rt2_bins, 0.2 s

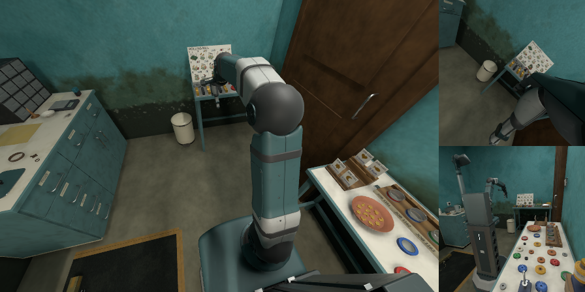R 683 6 1073, 0 -1 -100, 100 0 0, 72, tips 15 -12 123, 16 105 124, 7 43 75. Base. Head -14 49. Camera 15 154 1483, 64 -16 -75, -25 -97 0

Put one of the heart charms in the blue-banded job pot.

0 128 128 128 128 128 128 65 128 128 128 128 128 128 128 128 128 123 128 128 128 128
